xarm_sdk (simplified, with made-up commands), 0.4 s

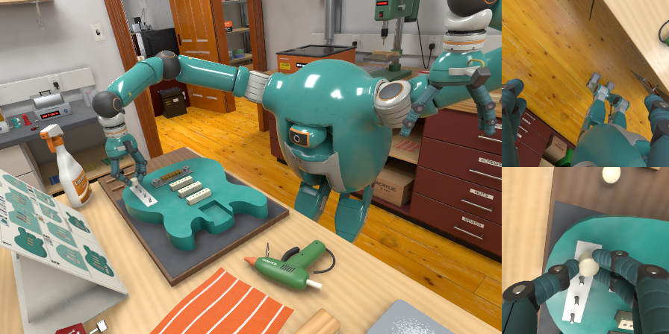R 570 -370 958, 0 0 -100, -100 -3 0, 12, tips 0 -14 145, 12 15 146, -12 16 146. L 287 380 1134, 0 1 -100, 50 -87 0, 126, tips 0 75 145, 12 -74 147, -12 -74 147. Base. Camera 959 438 1397, -67 -57 -48, -60 79 -11
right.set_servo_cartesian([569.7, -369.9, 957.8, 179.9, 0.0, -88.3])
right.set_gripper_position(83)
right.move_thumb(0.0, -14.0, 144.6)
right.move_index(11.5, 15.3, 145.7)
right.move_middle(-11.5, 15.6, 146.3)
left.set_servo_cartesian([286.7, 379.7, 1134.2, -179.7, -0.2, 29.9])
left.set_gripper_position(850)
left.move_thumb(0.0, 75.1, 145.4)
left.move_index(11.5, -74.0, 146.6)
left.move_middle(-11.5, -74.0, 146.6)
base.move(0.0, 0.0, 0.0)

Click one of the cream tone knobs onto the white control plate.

right.set_servo_cartesian([569.5, -369.9, 951.0, 179.9, 0.0, -88.3])
right.set_gripper_position(0)
right.move_thumb(0.0, -0.1, 138.2)
right.move_index(11.5, 4.9, 141.8)
right.move_middle(-11.5, 3.1, 141.7)
left.set_servo_cartesian([286.8, 379.7, 1134.1, -179.7, -0.2, 29.9])
base.move(-0.1, 0.1, 0.0)
